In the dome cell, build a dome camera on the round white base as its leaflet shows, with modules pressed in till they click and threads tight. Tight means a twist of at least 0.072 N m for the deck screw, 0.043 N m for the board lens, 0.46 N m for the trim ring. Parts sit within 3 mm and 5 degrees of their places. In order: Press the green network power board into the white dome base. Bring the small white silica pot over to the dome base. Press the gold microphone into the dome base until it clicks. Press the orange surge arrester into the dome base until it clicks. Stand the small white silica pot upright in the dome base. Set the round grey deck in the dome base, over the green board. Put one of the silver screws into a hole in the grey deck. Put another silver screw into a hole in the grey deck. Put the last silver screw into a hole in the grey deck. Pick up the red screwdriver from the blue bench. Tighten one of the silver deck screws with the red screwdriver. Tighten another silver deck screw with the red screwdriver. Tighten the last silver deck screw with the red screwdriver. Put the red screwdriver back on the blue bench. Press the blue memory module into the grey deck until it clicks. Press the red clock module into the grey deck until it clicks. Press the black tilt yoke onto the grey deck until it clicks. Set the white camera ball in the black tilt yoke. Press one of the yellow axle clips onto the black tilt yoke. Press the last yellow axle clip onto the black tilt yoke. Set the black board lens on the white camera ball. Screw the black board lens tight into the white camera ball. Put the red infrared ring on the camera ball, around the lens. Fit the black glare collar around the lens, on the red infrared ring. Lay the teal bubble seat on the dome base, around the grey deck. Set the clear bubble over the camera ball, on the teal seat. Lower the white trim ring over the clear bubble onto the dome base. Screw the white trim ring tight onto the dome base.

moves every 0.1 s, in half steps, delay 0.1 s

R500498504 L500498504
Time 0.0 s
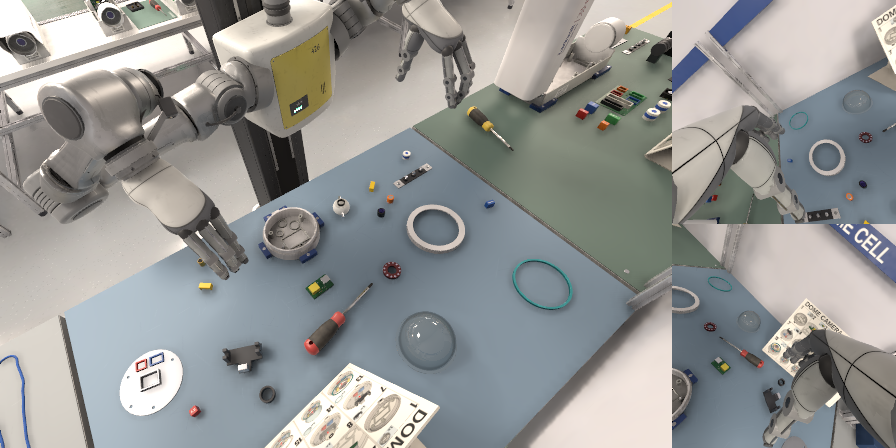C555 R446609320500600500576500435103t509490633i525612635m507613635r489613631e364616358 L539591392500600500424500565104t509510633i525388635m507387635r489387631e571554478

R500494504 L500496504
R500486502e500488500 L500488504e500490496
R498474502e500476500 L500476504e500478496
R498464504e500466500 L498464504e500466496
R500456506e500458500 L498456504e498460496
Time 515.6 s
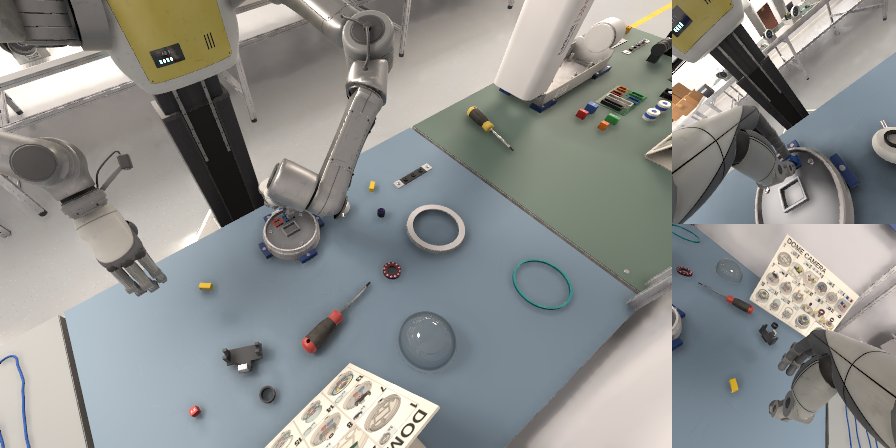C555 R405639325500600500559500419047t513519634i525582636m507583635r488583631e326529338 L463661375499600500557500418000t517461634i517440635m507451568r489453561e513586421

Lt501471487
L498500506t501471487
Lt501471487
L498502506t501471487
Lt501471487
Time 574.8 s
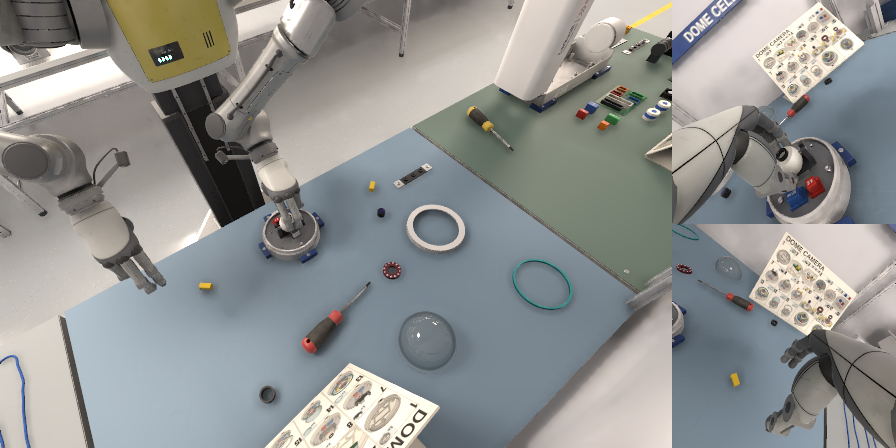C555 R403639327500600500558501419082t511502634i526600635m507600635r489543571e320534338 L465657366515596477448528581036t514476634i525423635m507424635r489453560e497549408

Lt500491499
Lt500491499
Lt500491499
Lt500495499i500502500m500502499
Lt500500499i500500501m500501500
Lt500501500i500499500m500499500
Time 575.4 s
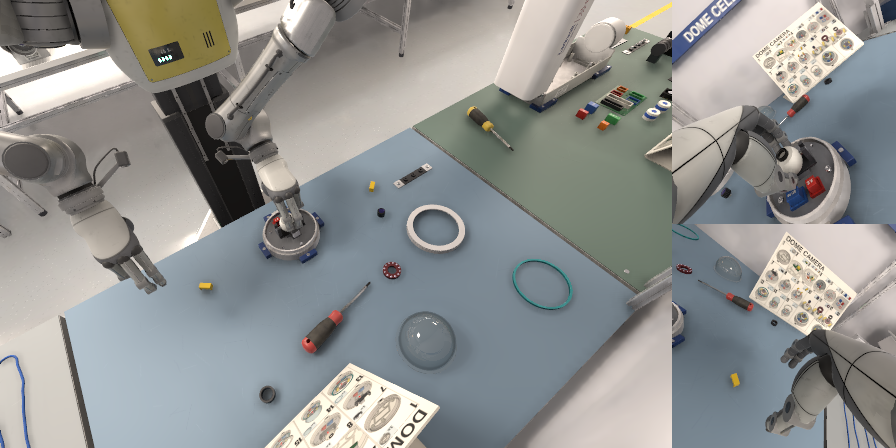C555 R403639327500600500558501419082t511502634i526600635m507600635r489543571e320534338 L465657366515596477448528581037t514476634i526423635m507424635r489453560e497549408

hold
Lt500501500i500499499m500498500
Li500498500m500498500
L500500502t499505500i500495500m500494500
Lt499505500i500494500m500493500r500502505
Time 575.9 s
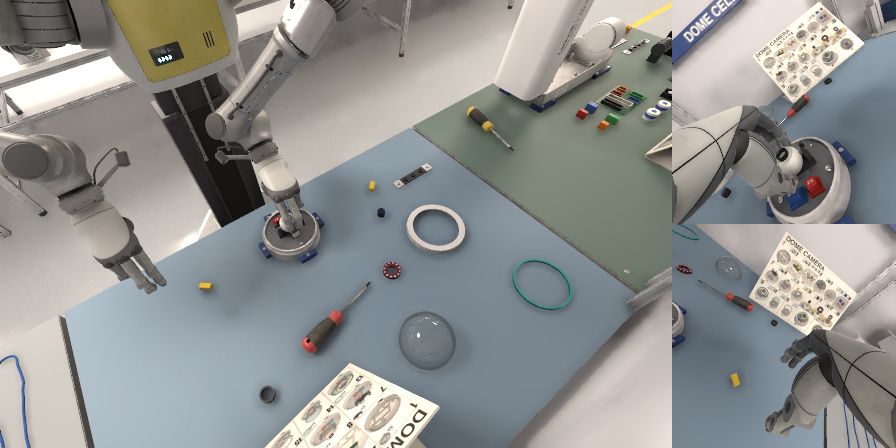C555 R403639327500600500558501419082t511502634i526600635m507600635r489543571e320534338 L465657366515596477448528581040t514478634i526422635m507422635r489453560e497549408

hold
Lt499505500r500501506
Lt499506500r500501506
Lt499507500r500501505
Lt499507500r500501504
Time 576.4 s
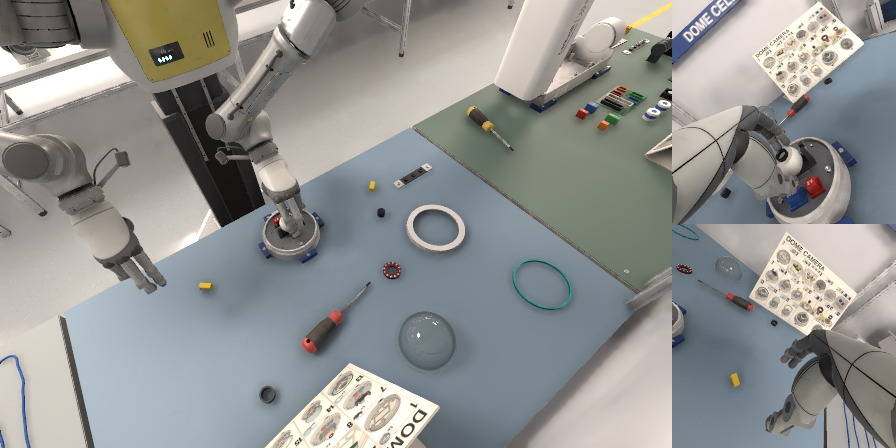C555 R403639327500600500558501419082t511502634i526600635m507600635r489543571e320534338 L465658366515596477448528581048t514479634i526416635m507415635r489455567e497549408

Lt499508500
hold
Lt499509500
hold
Lt498509501
L500500506t498509501
Lt498510501
hold
L500494506t498511500
L500480506
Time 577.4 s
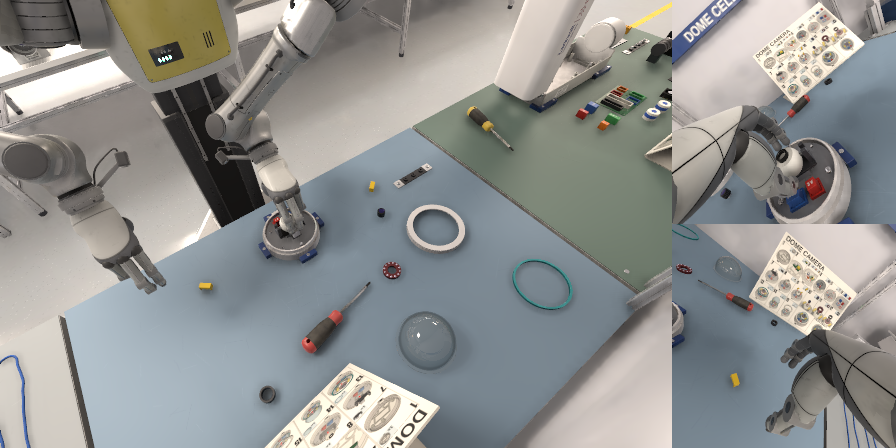C555 R403639327500600500558501419082t511502634i526600635m507600635r489543571e320534338 L465657365515596477448528581049t513481634i526416635m507415635r489456571e497549408

L500460506t498510500
L500440502t500498500
L500436502t501493500
L500444502t501492500
L500462502
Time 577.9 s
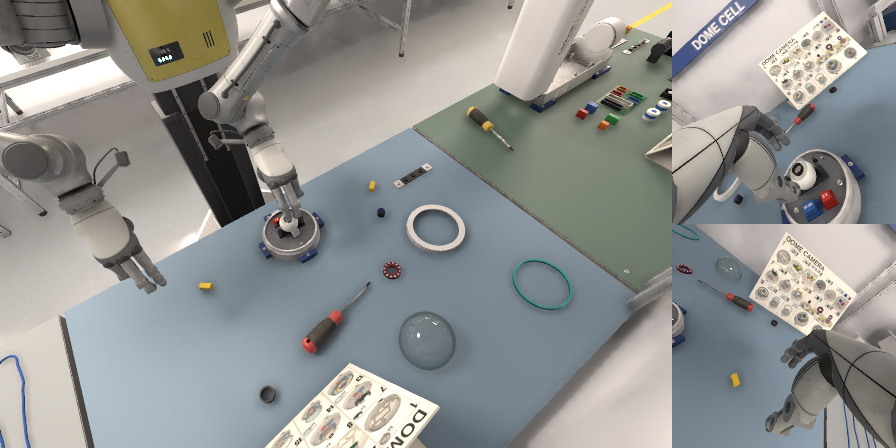C555 R403639327500600500558501419082t511502634i526600635m507600635r489543571e320534338 L465645366515596477448528581055t512487634i526416635m507415635r489456571e498539411

hold
hold
hold
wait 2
Lt500502500i499496501m500505498
Lt498510501i496487502m499522487
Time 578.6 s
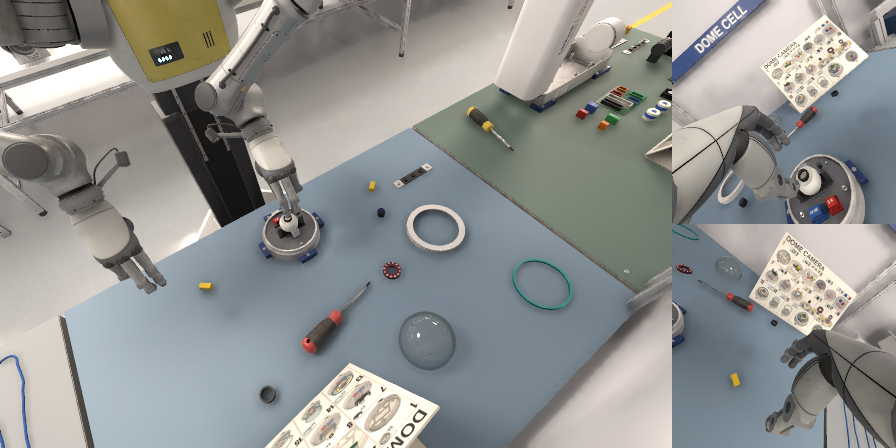C555 R403639327500600500558501419082t511502634i526600635m507600635r489543571e320534338 L465642366515596477448528581052t513484634i526415635m507416635r489456571e498535412

Lt497520500i495481501m499535465
Lt497523499i494480499m500529455
Lt497517498i494485497m501515464
Lm501501482
Lm500501491
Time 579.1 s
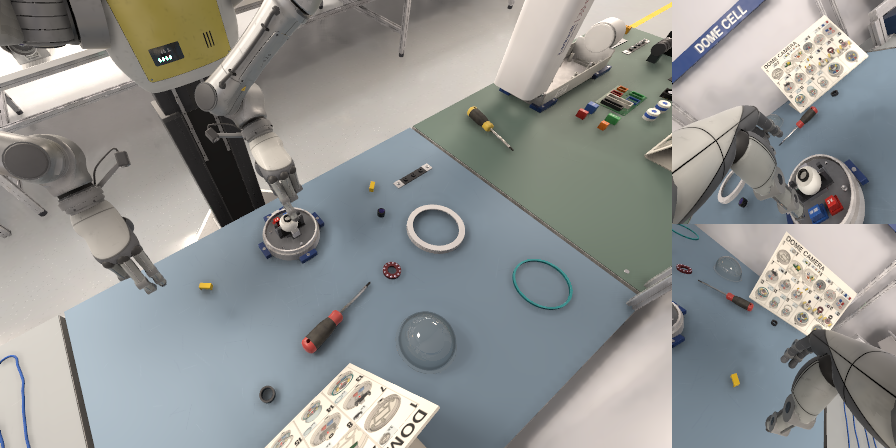C555 R403639327500600500558501419082t511502634i526600635m507600635r489543571e320534338 L465642366515596477448528581072t509509633i518390635m506453587r489456571e498535412

hold
L502498504500498500500t501498500i500501500
L510500508502488500500t501494501i500504501
L518504516502476502500t502491501i500507500
L528508524504460504500t502490500i500507499
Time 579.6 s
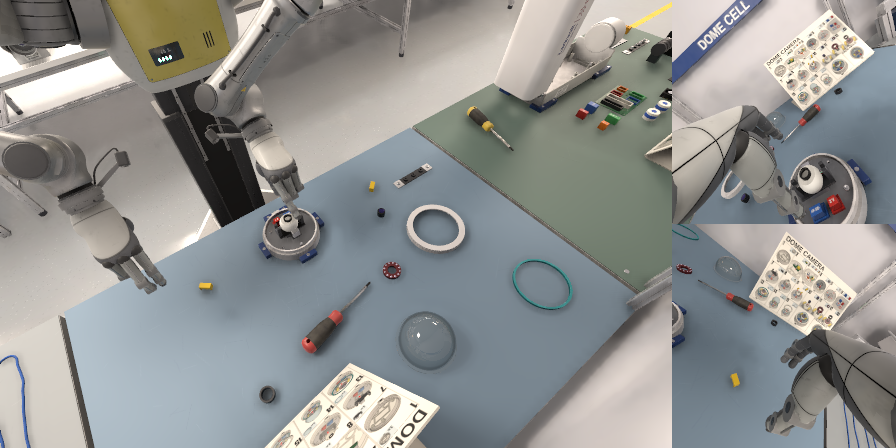C555 R403639327500600500558501419082t511502634i526600635m507600635r489543571e320534338 L467642367516596479443527578065t509506634i517396637m506453581r489456571e498536412

L536512530504446504500t502490500
L542514534504438504500t502490500i500506499
L546516536504436506500t502490500i500508500
L548516538504434506500t502489500i500510500
L548516538504434506500t502490500i500511500
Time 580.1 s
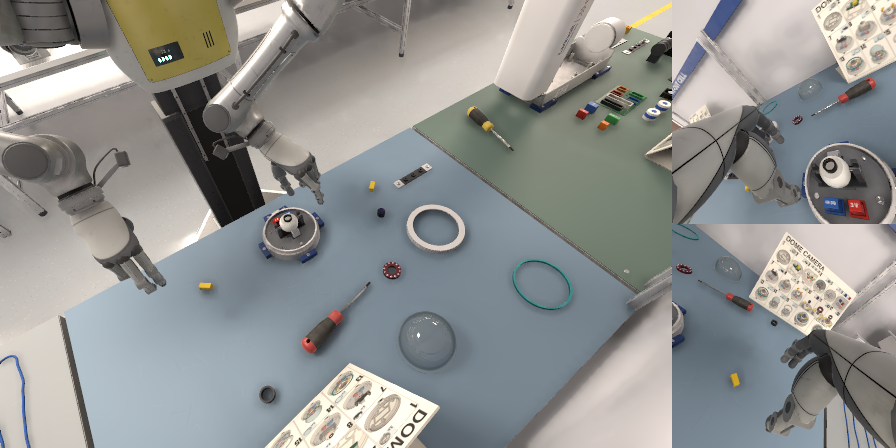C555 R403639327500600500558501419082t511502634i526600635m507600635r489543571e320534338 L477646375519598491411521541044t512490634i517407635m506453581r489456571e502543412

L548516538504434508500t502490500i500511500
L550516538502434508500t500498500i500504500
L550516538500434508500t501484497i502517497m500500497r500500498
L548514538500434508500t500503500i500502500m501500500r500500501
L548514540498434508500t500501500i499501500
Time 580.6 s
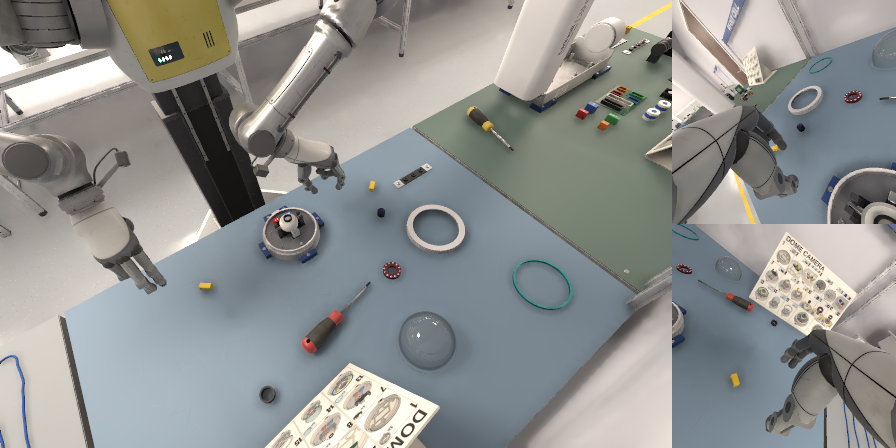C555 R403639327500600500558500419082t511502634i526600635m507600635r489543571e320534338 L489651385513599502402513482020t514475633i518425634m506453579r489456570e511553417

L548516540496434506500t499500501i499501501m500500501r500500501
L548516540496434506500t500499500i499499500
L548516540496436506500t500499500
L548516540496436506500
L546516538494438506500
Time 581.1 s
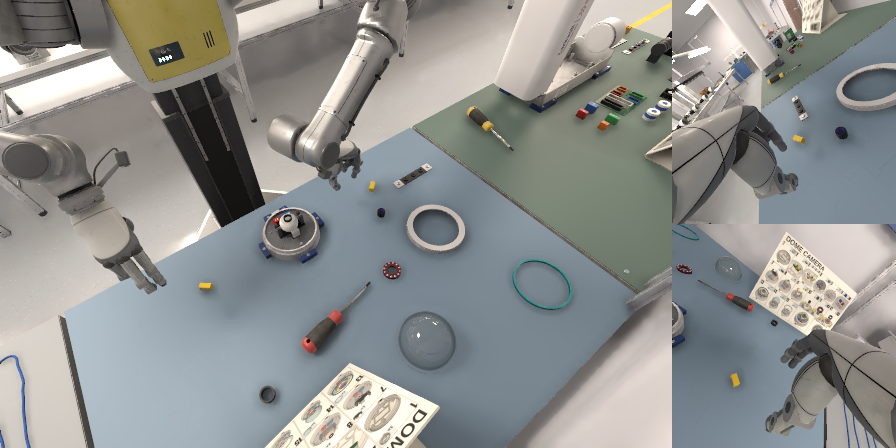C555 R403639327500600500558500419082t511502634i526600635m507600635r489543571e320534338 L501655395505600504429507430024t514477634i516422635m507453580r489456571e523561428

L542512534494444504500
L536510532496452504500e528510540
L528508526496462502500e520510532
L522506520496470502500e516508526
L514504514498480502500e510510518
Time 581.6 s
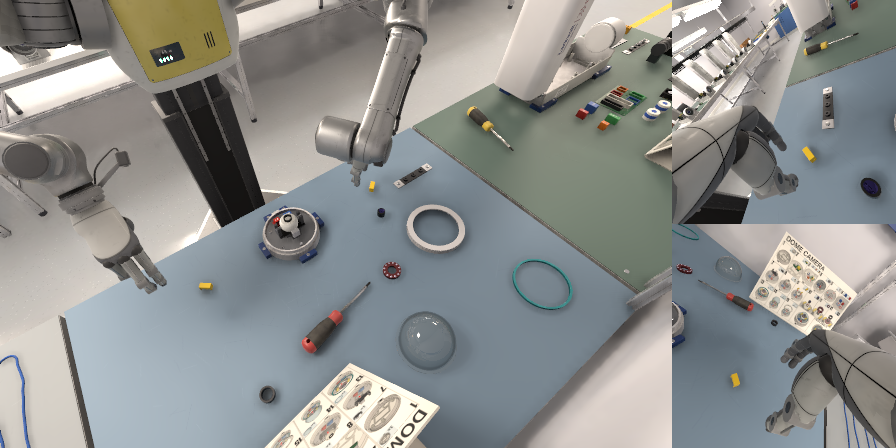C555 R403638327500600500558501419082t511502634i526600635m507600635r489543571e319534339 L511658402501600501467501406024t514478634i516421635m507453580r489456571e532565440

L510504510498488500500
hold
hold
L498498502500500500500
hold
hold
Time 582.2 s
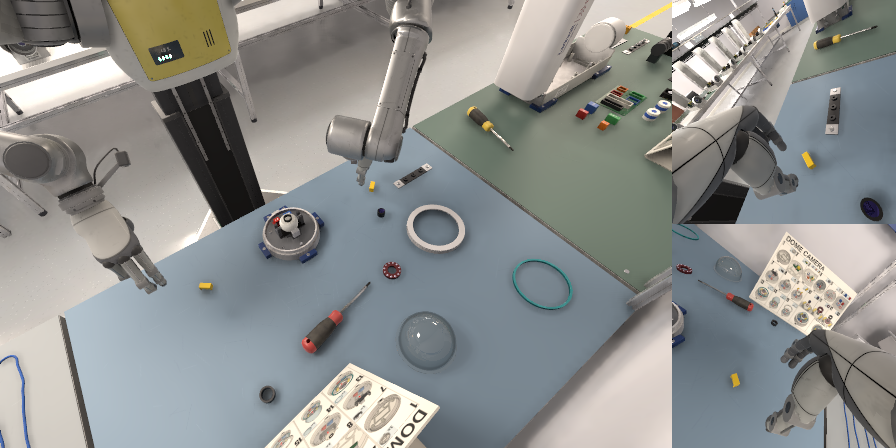C555 R403639327500600500558501419082t511502634i526600635m507600635r489543571e320533338 L512659403500600500475500403024t514478634i516421635m507453580r489456571e533566444

hold
L516514504500496500500
L528530504500492500500
L528542504498492502500
L518542502498494500500
L508536502
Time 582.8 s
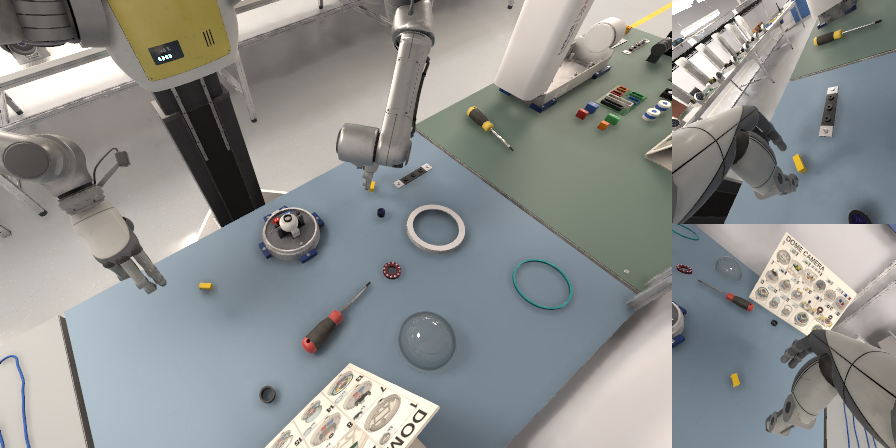C555 R403639327500600500558501419082t511502634i526600635m507600635r489543571e320533338 L517664403500600500479500402024t514478634i516421635m507453580r489456571e534570444

L500522502
L498510504
hold
hold
hold
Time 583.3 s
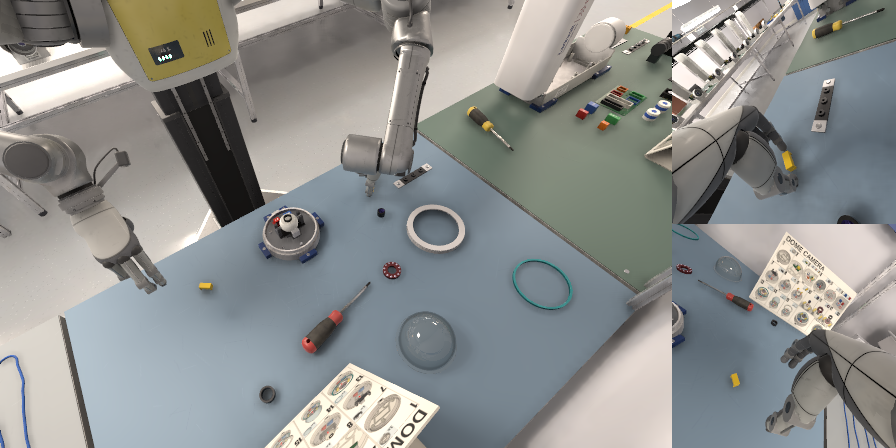C555 R403639327500600500558501419082t511502634i526600635m507600635r489543571e320533338 L518670404500600500480500402024t514478634i516421635m507453580r489456571e533574444

Lt500497500i500502500
Lt501496500i500504500
hold
Lt501497500i500504500
Lt500497500i500504500m500500501
Li500504500
L500500502t501497500i500504500
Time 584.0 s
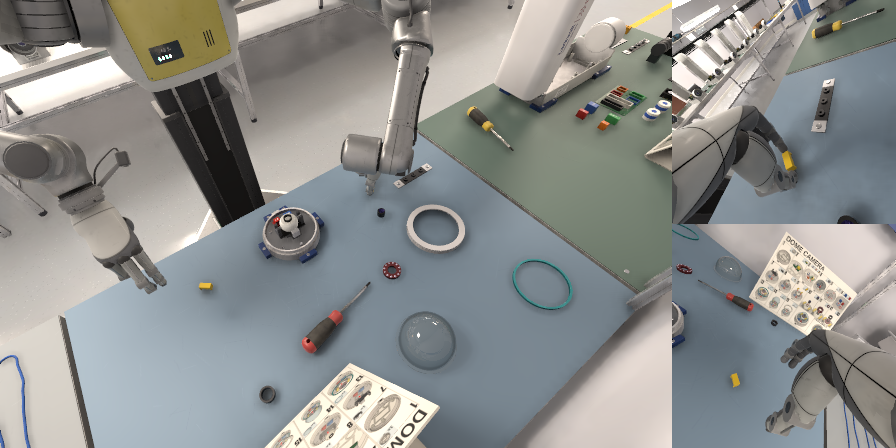C555 R403639327500600500558501419082t511502634i526600635m507600635r489543571e320533338 L518670403500600500480500402017t515473634i516426635m507453580r489456571e533574444

Li500504500
Lt501497500i500504500
Li500505500
Lt500501500i500501499
Lt500492498i501509497m500500498r500500499
L500500502t501483495i502517494m500500496r500500497
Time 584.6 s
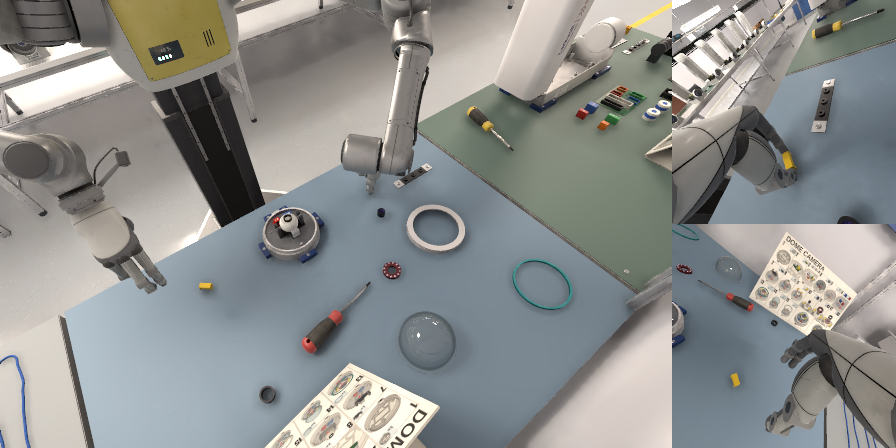C555 R403639327500600500558500419082t511502634i526600635m507600635r489543571e320533338 L518670404500600500480500402013t515471634i516430636m507453580r489456571e533574444

Lt502477493i503521493
Lt502478493m500500496r500500497
Lt502478493m500500497r500500497
Lt502479493m500500497r500500497
Lt502479494m500500497r500500497
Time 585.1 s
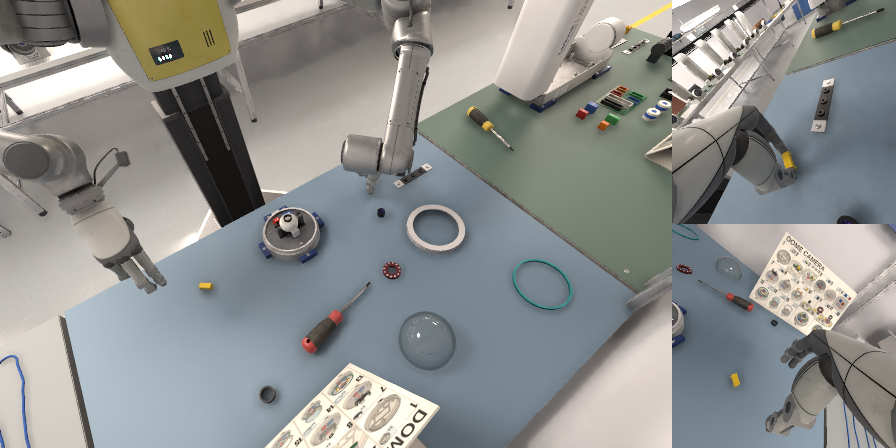C555 R403639327500600500558501419082t511502634i526600635m507600635r489543571e320533338 L518670403500600500480500402010t515469633i516432635m507453575r489456567e533574444

Lt501479494m500500497r500499497
L500494502t501479494m500500497r500499497
L500486502t501479493m500500497r500499497
L500468502t501479493m500500497
L498448502t501479493m500499498r500499498
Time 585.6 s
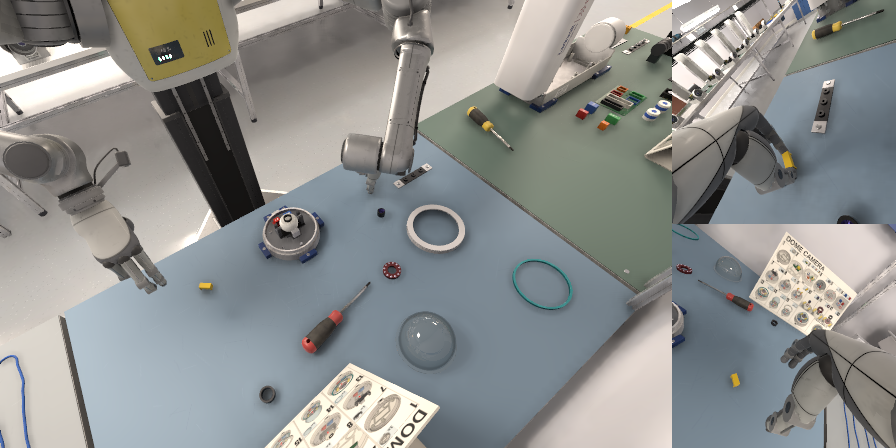C555 R403639327500600500558501419082t511502634i526600635m507600635r489543571e320533338 L518669403500600500480500402010t515469634i516432635m507453571r489455562e533573444

L492430498500510500500t501479493m500499498
L482418490500524500500t501479494m500498499r499499499
L474422482500538500500t501480494m500499499
L464440476502552500500t501479494
L458462472502560500500t501479493
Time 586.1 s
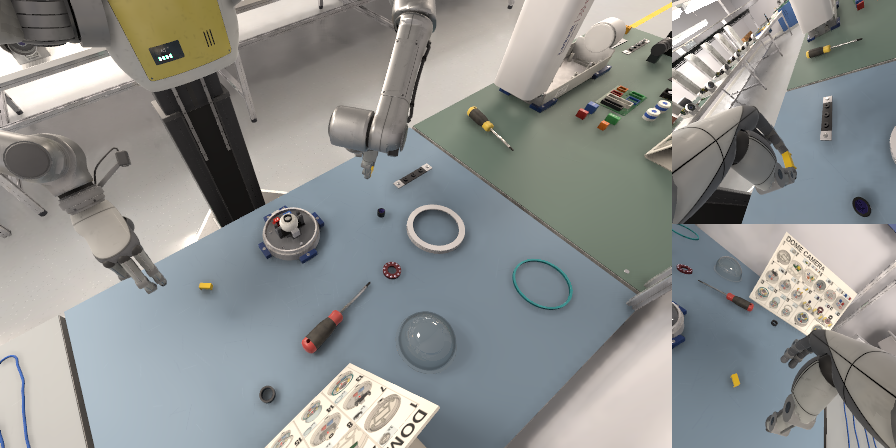C555 R403638327500600500558501419082t511502634i526600635m507600635r489543571e320533338 L515652401500600499465499406011t515469634i516432635m507451568r489454560e534561444

L456480470502564500500t501479493
L454492470500564500500t501479493
L454496470500566500500t501479493
L454498470500566500500t501479493e470480462
L456498470500564500500t501480493e470478466
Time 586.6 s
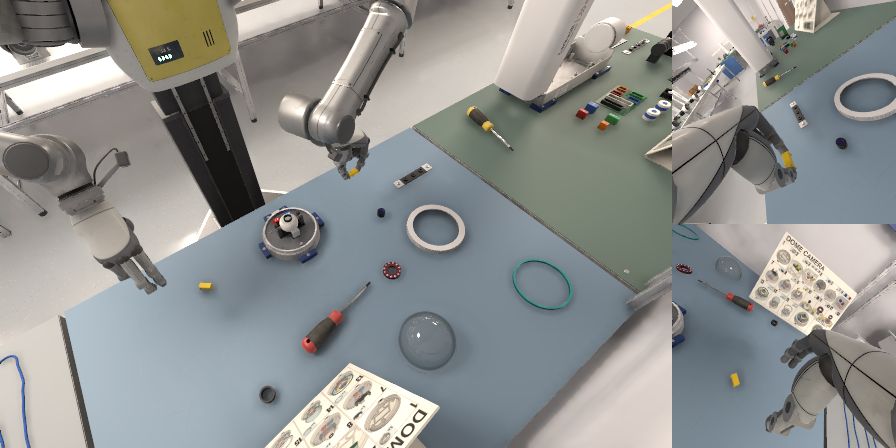C555 R403639327500600500558501419082t511502634i526600635m507600635r489543571e320533338 L503647393500600500419500441011t515469634i516432635m507451568r488454560e527554435

L456498470498564500500t501480493
L456498470498566500500t501480494
L456498470498566500500t501480494
L456498470500566500500t501479494
L456498472500564500500t501479493
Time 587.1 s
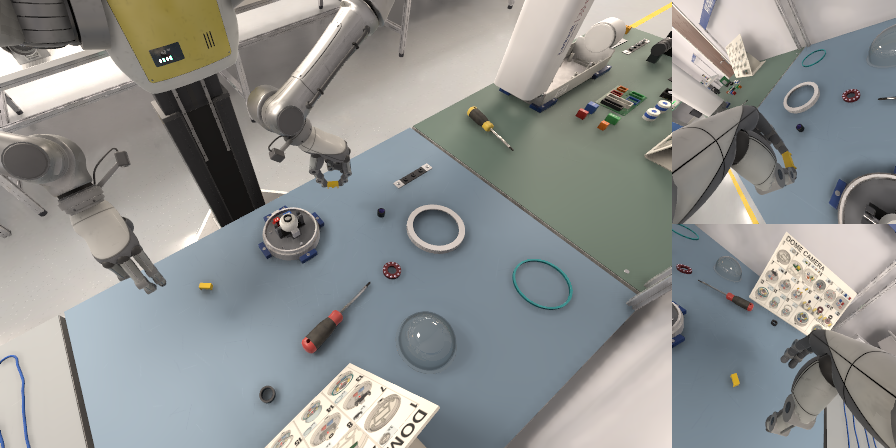C555 R403639327500600500558501419082t511502634i526600635m507600635r489543571e320534338 L491647384500600500400500498011t515469634i516432635m507451568r488454560e520549427

L456498470498564502500t501479493
L456498472498564502500t501479493
L458498472498564502500t501479493
L460500474498558502500t501480493
L466502478498552502500t501480493
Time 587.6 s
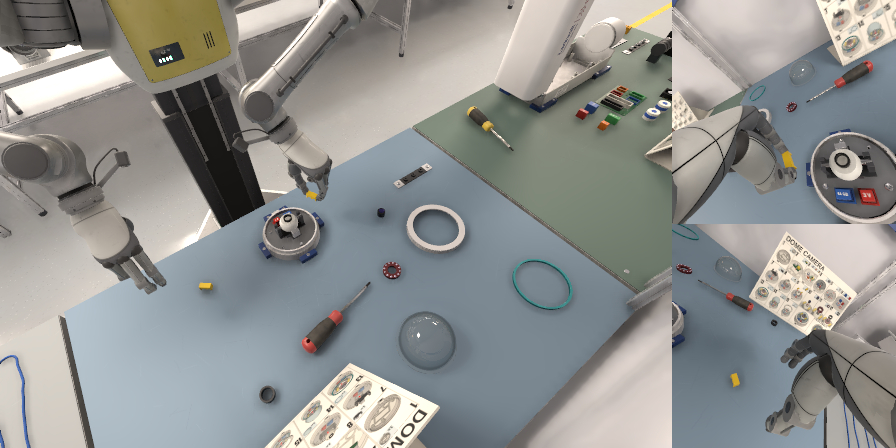C555 R403639327500600500558501419082t511502634i526600635m507600635r489543571e320534338 L479647375500600501416500554011t515469634i516432635m507451568r488454560e517545425

L472502482498542502500t501480494
L480502486498534500500t501479494
L484504490498524502500t501479494
L490504496500514502500t501479493
L496502500500506502500t501479493
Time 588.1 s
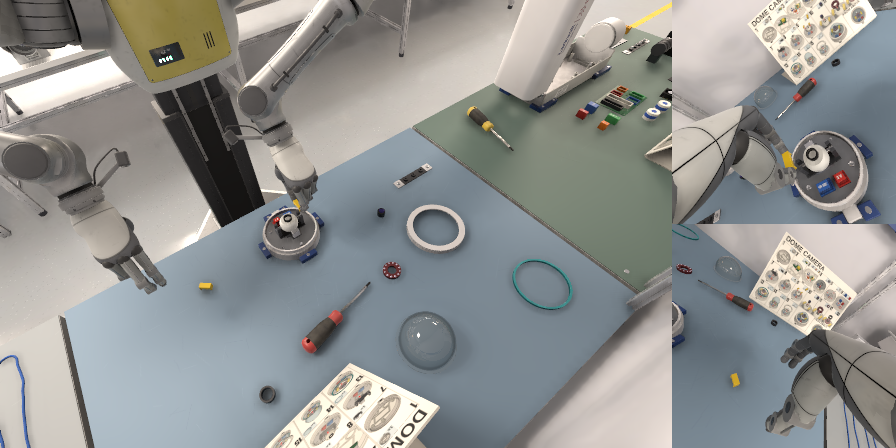C555 R403639327500600500558501419082t511502634i526600635m507600635r489543571e320534338 L472648370500600500442500582011t515469634i516432635m507451568r488454560e516544424

Lt501479493
L500500502498500500500t500479493
Lt500479493
Lt500479493
Lt500479493
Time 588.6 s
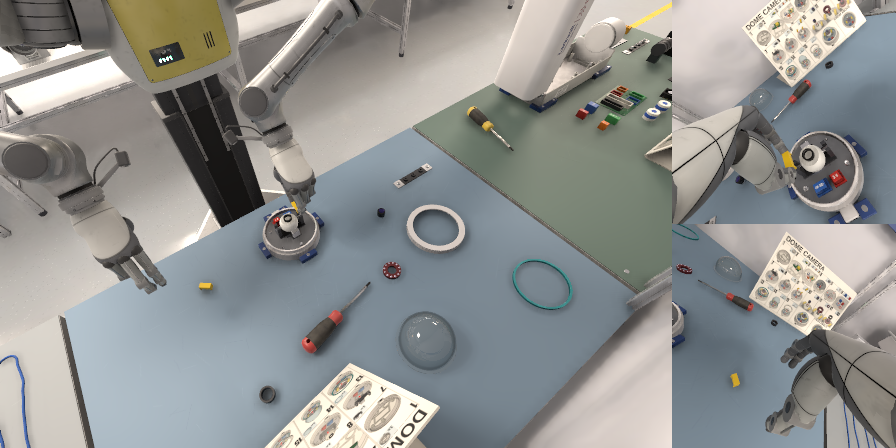C555 R403639327500600500558501419082t511502634i526600635m507600635r489543571e320534338 L471648370500600500444500583011t515469634i516432635m507451568r488454560e517544424

Lt500479493
L502506504t500479493
L506518502500496502500t500479493
L506524502500494502500t500479493
L504520502t500479493e496514492
L502516502t500479493
L500512504t500479493
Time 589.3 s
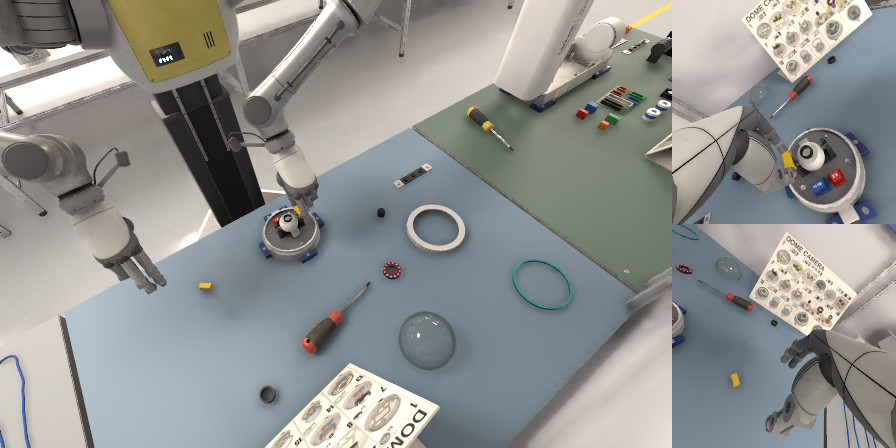C555 R403639327500600500558501419082t511502634i526600635m507600635r489543571e320534338 L472653370499600500442499581011t515469634i516432635m507451568r488454560e517547423

L500508504t500479493
Lt500480493
Lt500480494
Lt500480494
Lt500480494
Lt500480494
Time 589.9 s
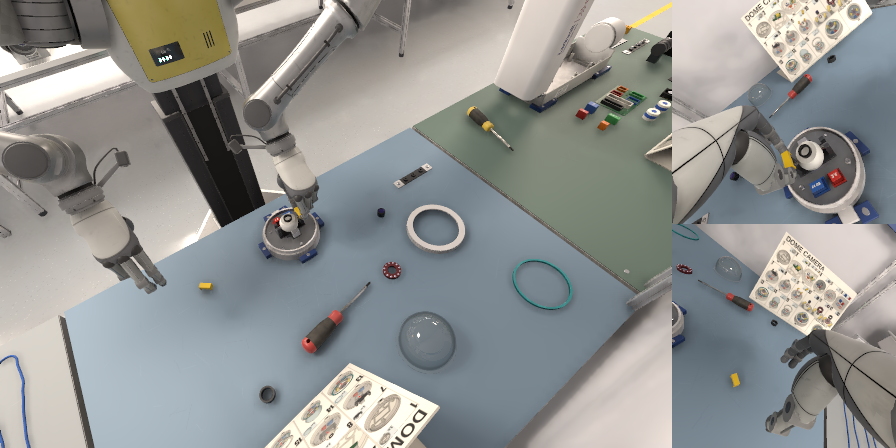C555 R403639327500600500558500419082t511502634i526600635m507600635r489543571e320534338 L472654369499600500442500581011t516468633i516432635m507451568r488454560e516548423

Lt500479493
L500504504t500480494
L500502504t500480494
L500500504t500480494
L502500502t500480494
Lt500479494
Lt500479493
L502502502t500479493
Lt500479493
Lt500479493
Lt499479493
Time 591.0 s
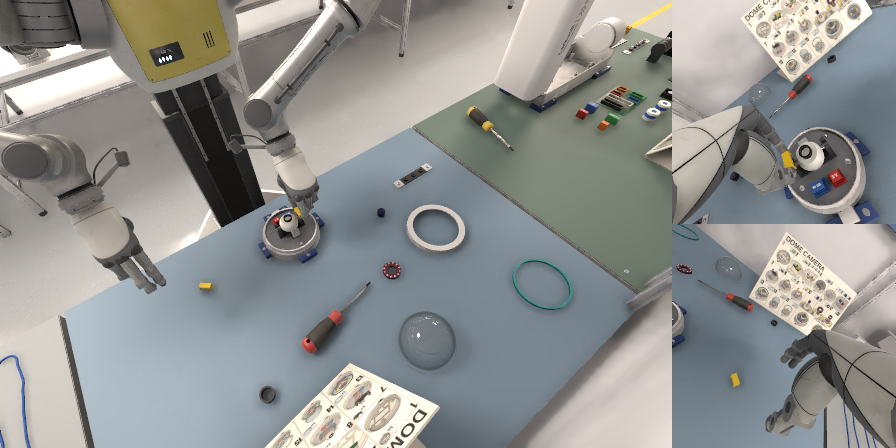C555 R403639327500600500558501419082t511502634i526600635m507600635r489543571e320534338 L472653369499600500442500581011t515469633i516432635m507451567r488454560e516547423

Lt499479493
Lt499479493
Lt499479493
Lt499479493
L500500504t499479493
Lt499479493
L498502506t499479493
Lt499479494
L498500508t499480494
Lt499480494
Lt499479493
Lt499479493
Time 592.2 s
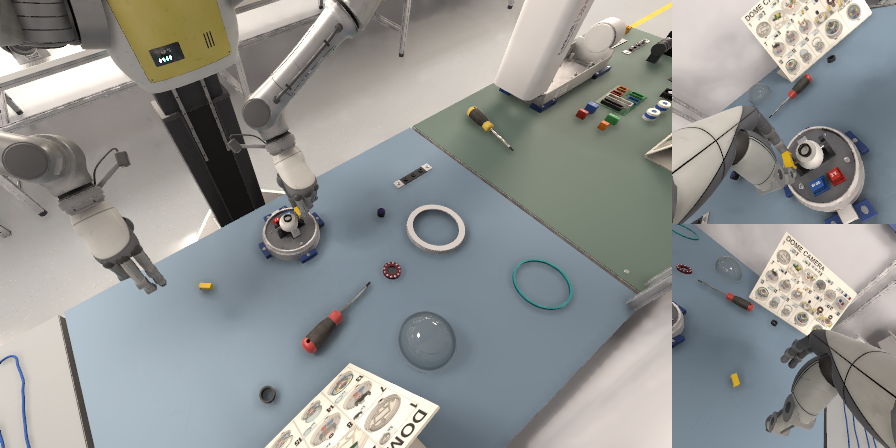C555 R403639327500600500558501419082t511502634i526600635m507600635r489543571e320534338 L472654370499600500442500581011t515469634i516432635m507451567r488454560e516548423

Lt499479493
Lt499480493
L500500504t499480493
L500500502t499480493
L500502502t499480494
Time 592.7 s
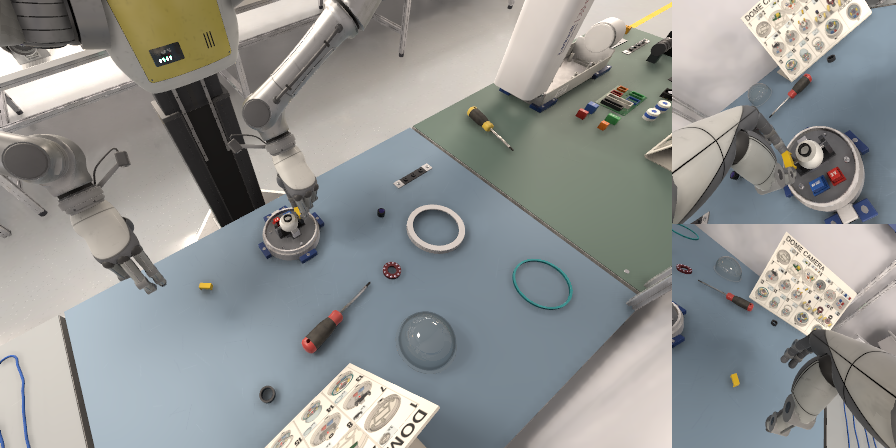C555 R403639327500600500558501419082t511502634i526600635m507600635r489543571e320534338 L472654370499600500442500581011t516468633i516431635m507451567r488454560e516548423

L500504502t499480494
Lt499480494
Lt499480493
L500500504t499479493
Lt499479493
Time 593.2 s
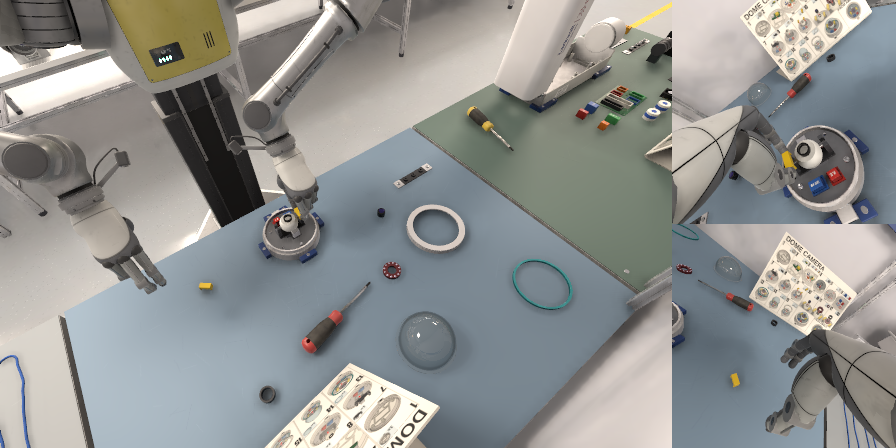C555 R403639327500600500558501419082t511502634i526600635m507600635r489543571e320534338 L472654370499600500442500581011t515469633i516431635m507451567r488454560e516548423

Lt499480494
Lt498480494
Lt498480493
L500502504t500470488i506530487
L500506504t501466486i507534484
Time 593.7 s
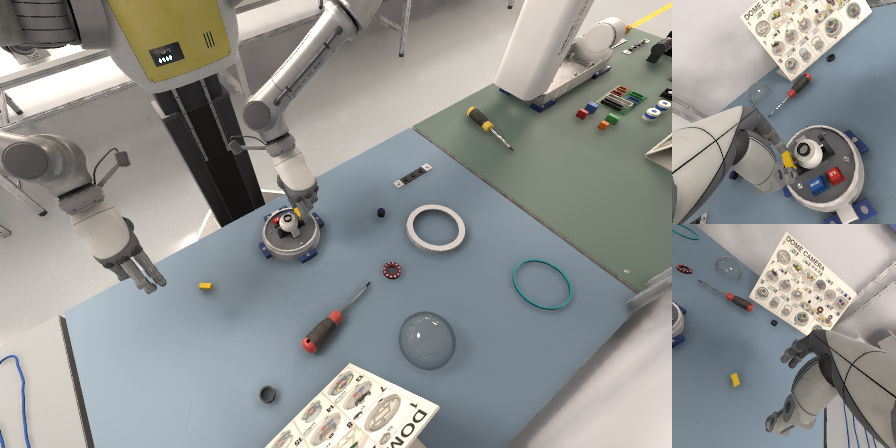C555 R403639327500600500558501419082t511502634i526600635m507600635r489543571e320534338 L472654370499600500442500581011t515469633i516431635m507451567r488454560e516548423

L500510504t501465485i507535483
L500512502t501465485
L500514502t501465485
L500514502t501465485
Lt501465485
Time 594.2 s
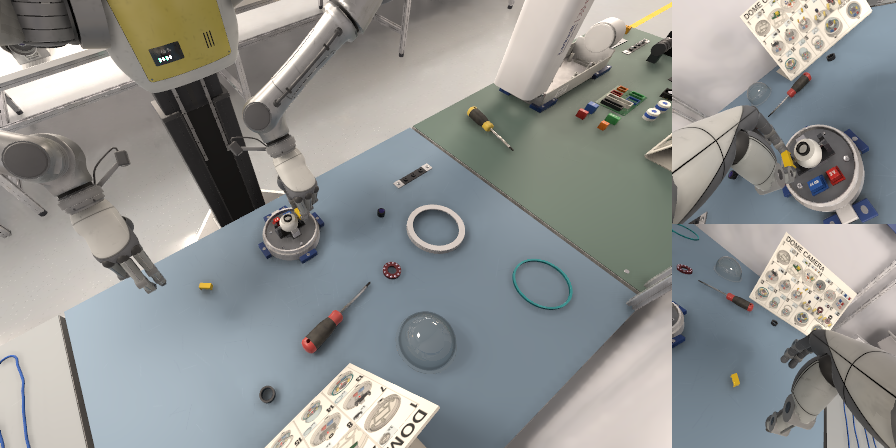C555 R403638327500600500558500419082t511502634i526600635m507600635r489543571e320534338 L472655370499600500442500581010t516468633i516432635m507451567r488454560e516549423

Lt501465485
Lt504465486
Lt504465486
Lt504465485
L500510504t504465485
L500504504t504465485
L500498504t504465485
L500494504t504465485
L500492504t504465485
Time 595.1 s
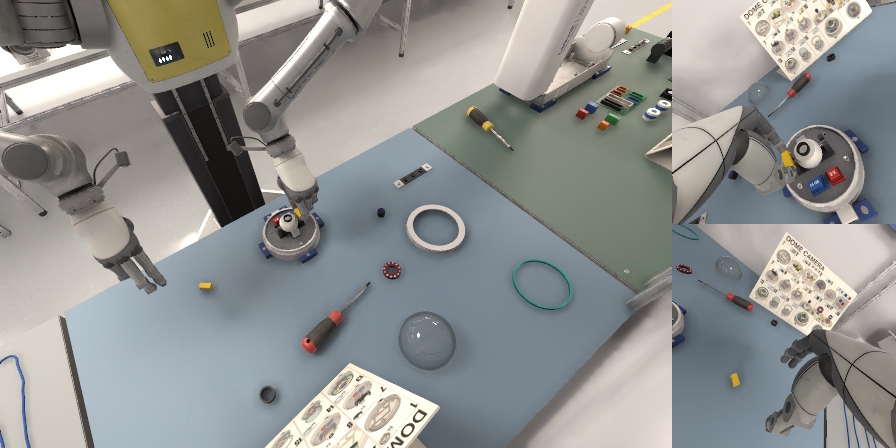C555 R403639327500600500558501419082t511502634i526600635m507600635r489543571e320534338 L472655370499600500442500581010t516468633i516432635m507451567r488454560e516549423

Lt504465485
Lt504465485
Lt504465485
Lt504465485
L500494502t504465485
Lt504465485
L500496504t502481494i503519494
L500498506t500499500i500500501
L498500506t500501500i500499500
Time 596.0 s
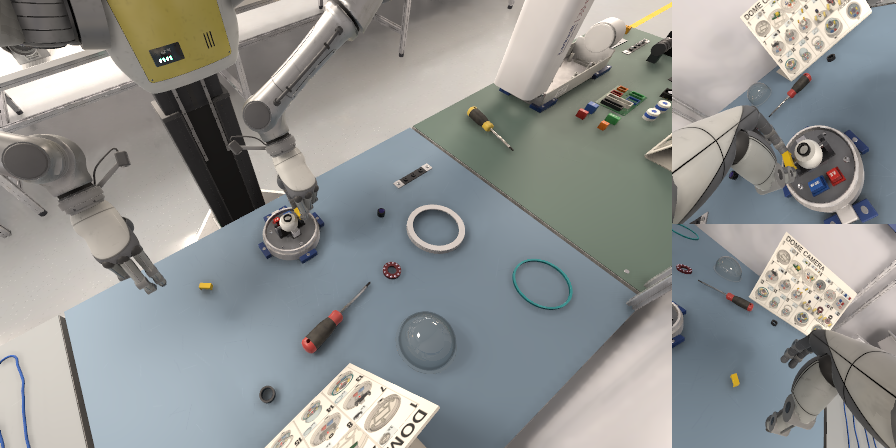C555 R403639327500600500558501419082t511502634i526600635m507600635r489543571e320534338 L472654370499600500442500581011t516468633i516432635m507451567r488454560e516548423

hold
Lt500501500i500501499
Lt500501500i500501499
Lt499505500i500497500m500500501r500500501
Lt499506500i500494500m500500502r500502505
Li500493500m500501506r501503507
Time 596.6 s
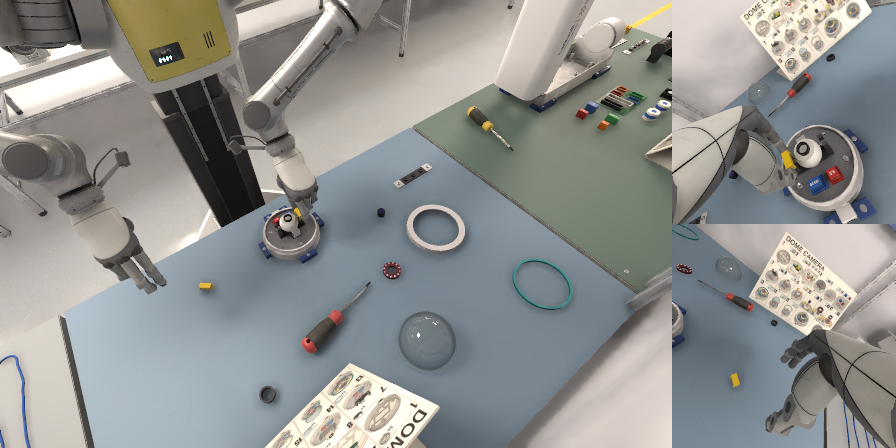C555 R403639327500600500558501419082t511502634i526600635m507600635r489543571e320534338 L472655370499600500442500581015t515471634i516428635m507451568r488454560e516549423

Li500497500m500500506r501503507
Lm500500506r501501506
Rm500499500 Lm500500506r500500504
Rt500497500i498504500m499487499 Lm500502504
Rt499493500i494508500m498459480 Lm500501504
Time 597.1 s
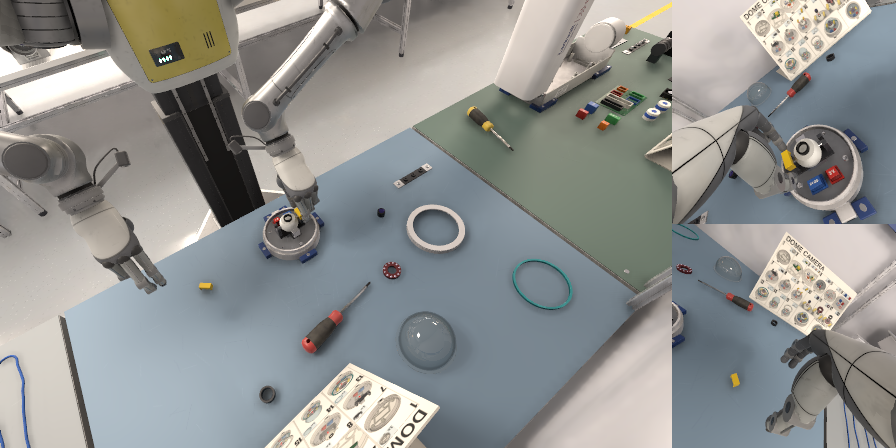C555 R403639327500600500558501419081t511502634i526600635m507600635r489543571e320534338 L472655370499600500442500581023t514476634i516422635m507452576r490457570e516549423

Rt499490499i493511499m499452459 Lr500500501
Rt499491499i493508498m501464453
Ri496504499
hold
Rm500499494
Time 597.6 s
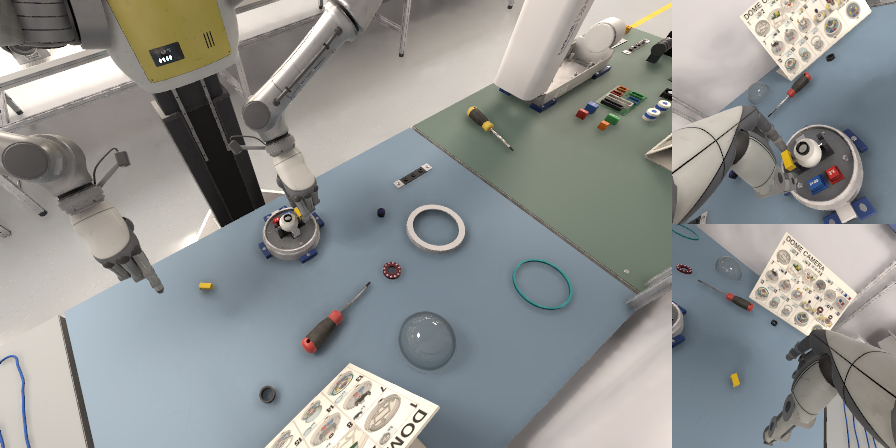C555 R403639327500600500558501419073t509490633i517613634m507547586r489543571e320534338 L472655370499600500442500581022t514476634i516422635m507453580r489457571e516549423

Rm500500495
R504504504498492500500t501507501i500496501 L500492502
R510512502498480500500t502510501i500493501 L500482502
R518524502500464500500t502512501i500491501 L508470508
R524536502500450500500t502511500i500490500 L520460518
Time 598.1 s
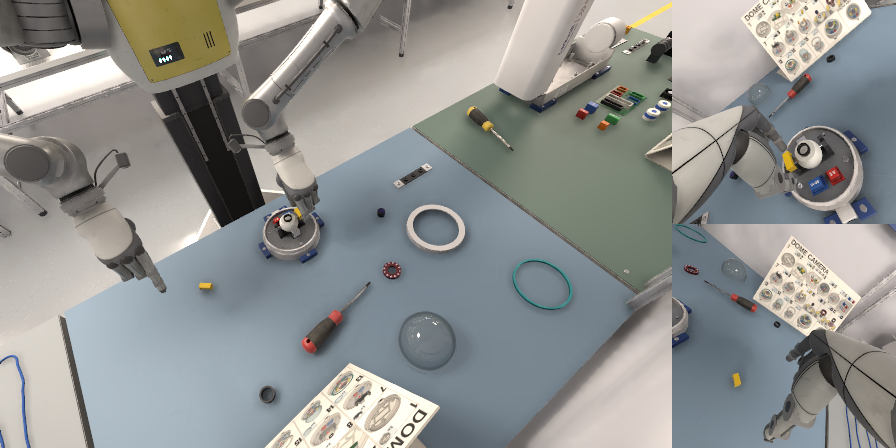C555 R404640327500600500563500423065t510496634i517608635m507547580r489543571e320534338 L472653370499600500442500581022t514476634i516422635m507453580r489457571e516547423

R530546502500438500500t502511500i500490500e548500482 L540460534
R534550504502432500500t502511500i500490500e580486478 L564466556
R534546502500434498500t502511500i500490500e606476480 L582474572
R530540500500440498500t502511500i500489500e618478486 L590480578
R522532502500450500500t502509500i500489500e610484490 L594484580
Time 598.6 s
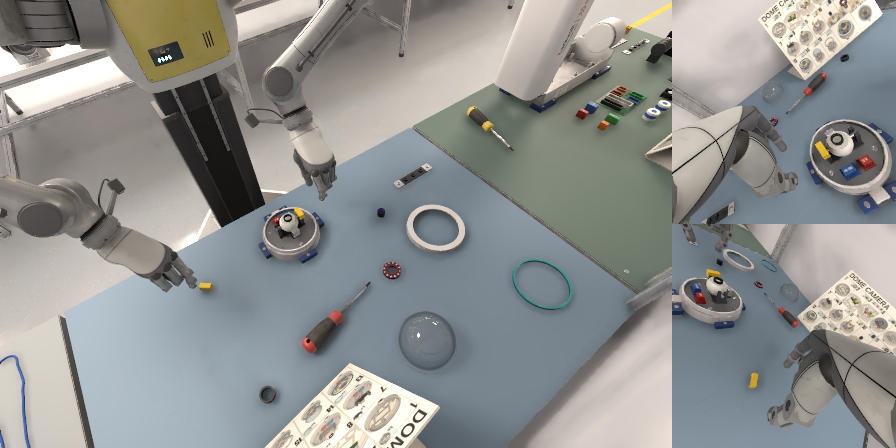C555 R412652326500600500594500466040t512513634i517592635m507547580r489543571e335533334 L484644380499600500442500581022t514476634i516422635m507453580r489457571e526538438

R518524498500462498500t500498500i500499500 L592484580
R512518502500472500500t500509499i501489499m500500498r500500499 L590484580
R506512502500482500500t500497500i500498500m500501500r499500500 L588486578e526478618
R504504502500490500500t500501500i499495500r500500501 L582488572
R500502502t499500500i500498500m500500501r500500501 L572488562500500498500
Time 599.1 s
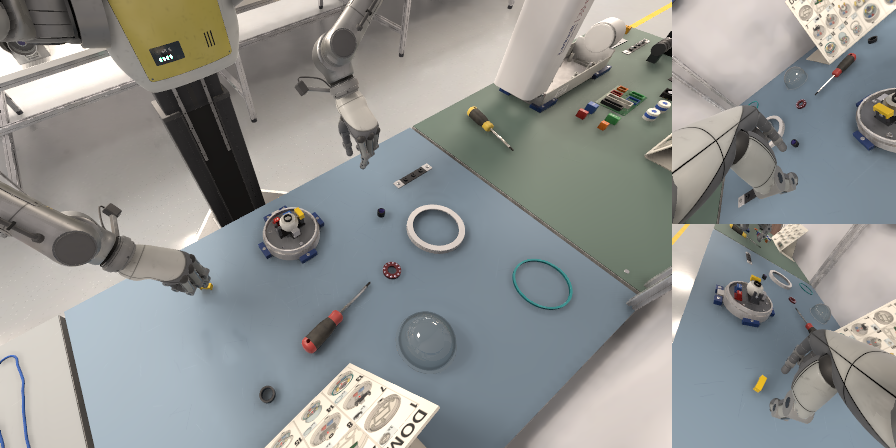C555 R416658326500600500600500499024t514523634i517579635m507547579r489543571e354531332 L509641401499600500442500581022t514476634i516422635m507453580r489457571e538532470

Rt501518497i501482496m500500498r500500498 L558490552
Rt500500501i500499500m500500501r500500499 L546492540
Rt500501500i500501500m500500501 L534494528
Rt499492501i499510502r500500501 L522496518
L510496510
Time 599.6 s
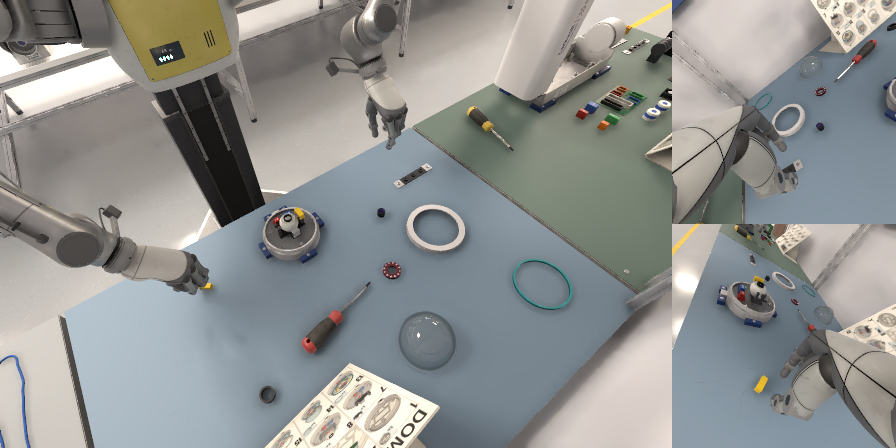C555 R416659326500600500600500501019t514525634i517575635m507547580r489543570e355531332 L524639413500600499442500581022t514476634i516422635m507453580r489457571e539530492

hold
hold
hold
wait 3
L496498500
hold
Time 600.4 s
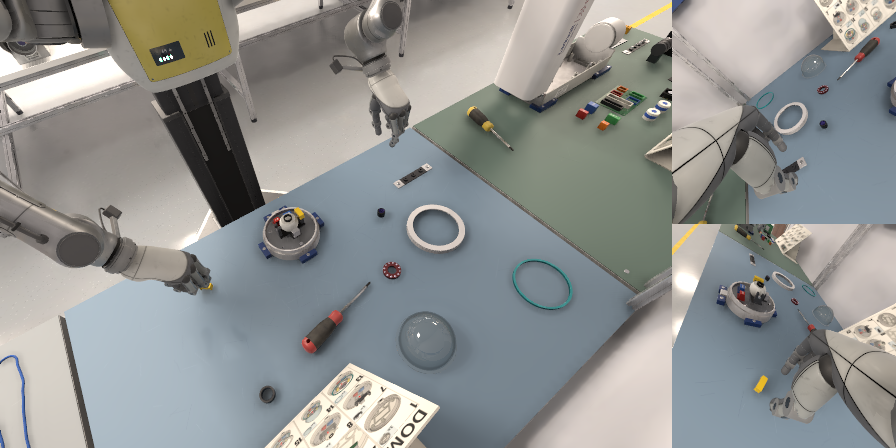C555 R416659326500600500600500501025t514522634i516579635m507547580r489543571e355531332 L525638414500600500442500581022t514476634i516422635m507453580r489457571e539529493

hold
hold
R504514514500504500500
R510530526500508500500
R506540524498508500500
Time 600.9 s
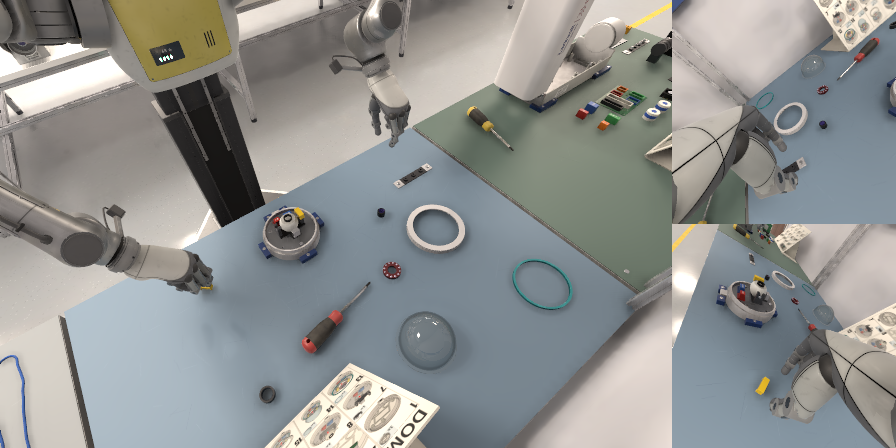C555 R417661328500600500600501499025t514522634i516579635m507547580r489543571e355533332 L525638414500600500442500581022t514476634i516422635m507453580r489457571e539529493

R504542516498506498500
R500536508
R498524504
R498510502
R498502502500500500500
